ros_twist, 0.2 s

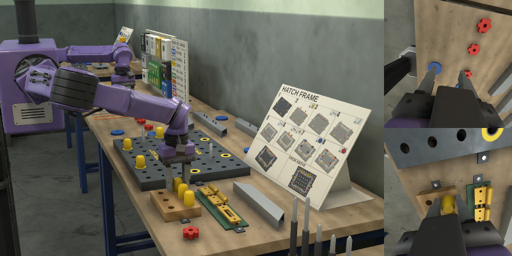R 419 -362 865, 0 0 -100, 100 4 0, 40. L 399 415 941, 0 0 -100, 100 2 0, 55. Base. Camera 98 -1551 1384, 28 92 -27, 95 -30 -1

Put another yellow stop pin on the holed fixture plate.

right_twist: {linear: {x: 0.000, y: 0.000, z: 0.000}, angular: {x: 0.00, y: 0.00, z: 0.00}}
right_gripper: {position: 0.018}
left_twist: {linear: {x: 0.000, y: 0.000, z: 0.000}, angular: {x: 0.00, y: 0.00, z: 0.00}}
left_gripper: {position: 0.055}
cmd_vel: {linear: {x: 0.000, y: 0.000}, angular: {z: 0.00}}
